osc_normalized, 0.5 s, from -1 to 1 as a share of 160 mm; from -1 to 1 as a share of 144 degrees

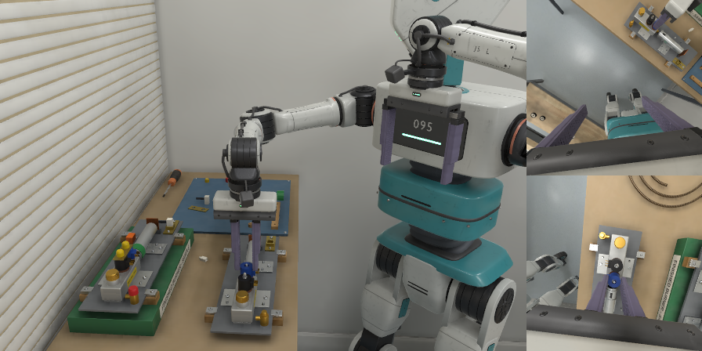R 544 -153 94, 0 0 -100, 72 -70 0, 28. L 291 78 324, 0 0 -100, 0 -100 0, 128. Base. Camera 1098 562 664, -60 -71 -37, -76 65 0

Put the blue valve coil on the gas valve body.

[-0.001, 0.000, -0.044, 0.000, 0.000, 0.000, 0.31, 0.000, 0.000, 0.000, 0.000, 0.000, 0.000, -1.00, 0.000, 0.000, 0.000]
